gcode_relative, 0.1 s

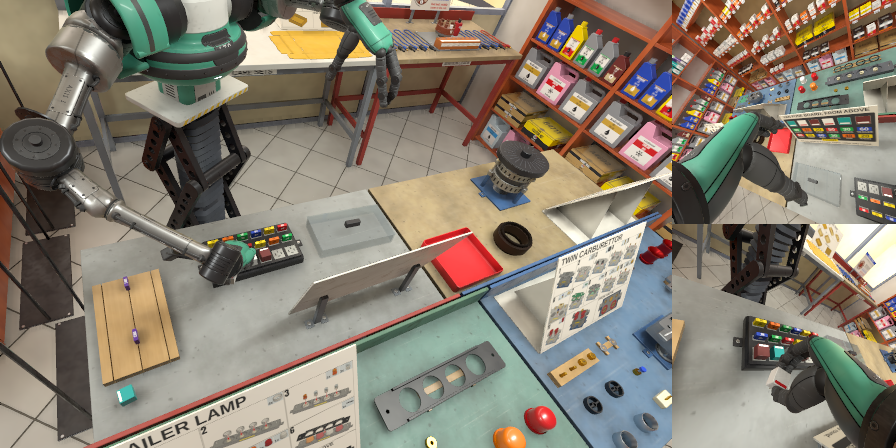R 374 -322 108, 0 -2 -100, -42 91 -2, 23, tips 15 27 124, 24 65 125, 7 65 125, -10 41 57, -21 41 52. L 490 -85 554, 0 0 -100, -100 0 0, 96, tips 15 12 123, 21 -106 124, 4 -106 125, -13 -107 122, -28 -104 102. Base. Camera 710 -685 871, -20 64 -74, 86 48 19

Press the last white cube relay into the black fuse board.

T1 G91 G1 X2.8 Y10.1 Z-0.1 A0.0 B-0.1 C-10.2 S8.4
